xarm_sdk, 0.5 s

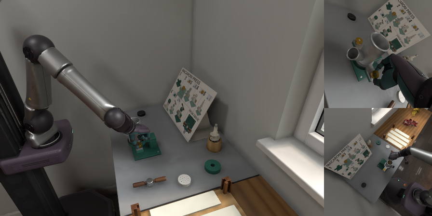R 475 -155 102, 0 -1 -100, 81 58 0, 11, tips 11 28 124, 18 63 126, 6 44 72, -10 41 64, -22 40 58. Base. Camera 403 -882 700, 22 84 -50, 96 -28 -5
arm.set_servo_cartesian([474.9, -155.4, 101.6, -180.0, 0.5, 125.7])
arm.set_gripper_position(94)
arm.move_thumb(11.2, 28.3, 124.5)
arm.move_index(18.4, 63.4, 125.7)
arm.move_middle(6.3, 44.4, 72.0)
arm.move_ring(-10.0, 41.3, 63.6)
arm.move_little(-21.8, 40.3, 57.7)
base.move(0.0, 0.0, 0.0)

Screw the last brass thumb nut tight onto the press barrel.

arm.set_servo_cartesian([474.1, -154.7, 101.7, -179.9, 0.4, 125.7])
arm.set_gripper_position(134)
arm.move_thumb(0.8, 26.4, 124.5)
arm.move_index(29.2, 65.2, 125.7)
arm.move_middle(6.3, 44.4, 71.1)
arm.move_little(-21.6, 40.3, 57.8)
base.move(-0.1, 0.1, 0.0)
